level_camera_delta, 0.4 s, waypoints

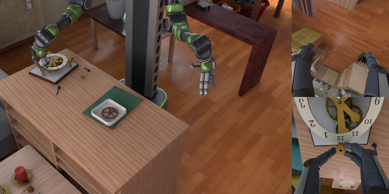R -562 1188 1559, 0 100 -1, 91 -1 -42, 15, tips 0 -17 144, 12 16 146, -12 14 146. L 348 1016 1204, 15 88 -45, 49 33 81, 126, tips 0 75 145, 12 -74 147, -12 -74 147. Base. Camera 2073, 3 67 74, 100 -4 0

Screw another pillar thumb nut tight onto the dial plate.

R500500501501530500503t500498500i500502500m500502500 L500500500500500500500 B500500500
